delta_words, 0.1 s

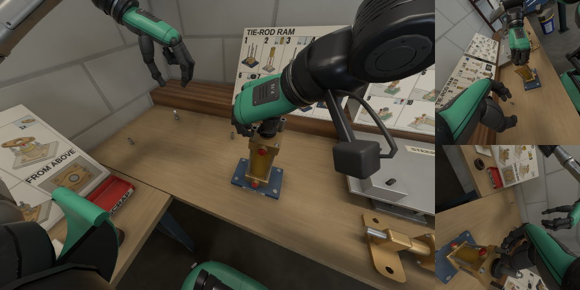R 68 208 251, 18 85 49, -97 8 22, 8, tips 15 35 124, 25 58 126, 6 59 125, -10 40 66, -22 39 59. L -119 132 361, 1 100 0, -100 1 6, 40, tips 15 -20 125, 23 -74 125, 6 -75 126, -10 -41 66, -22 -39 60. Base. Head 24 36. Camera 1255, -5 71 71, 100 7 0

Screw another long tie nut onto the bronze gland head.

R left 1 down 1 away 1 tipnear 1 cw 21 close 8t502519492i497488495m499489496r500500497l501501498 L left 1 open 1t500500500i500500501r500500500l500499500
